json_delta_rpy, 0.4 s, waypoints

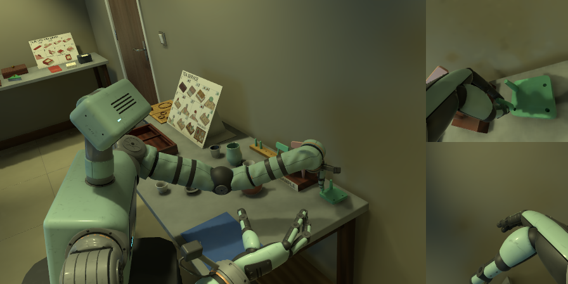R 425 -303 412, 30 94 17, 95 -30 -4, 81, tips 13 -10 103, 18 89 104, 3 90 105. L 712 264 52, 4 3 -100, -47 -88 -4, 0, tips 13 -30 104, 13 -48 106, 6 -37 55. Base. Camera 334 -787 802, 3 89 -45, 99 -10 -14

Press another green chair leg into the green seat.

{"right": {"position": {"x": 0.1, "y": -0.1, "z": -0.1}}, "left": {"position": {"x": 0.2, "y": -0.2, "z": -8.6}, "thumb": {"thumb_x": 0.8, "thumb_y": -7.8, "thumb_z": -2.2}, "index": {"index_x": 1.3, "index_y": 7.8, "index_z": -2.5}, "middle": {"middle_x": -0.1, "middle_y": 0.0, "middle_z": -0.2}}, "base": {"forward": 0.0, "left": -0.1, "turn_left": 0.0}}
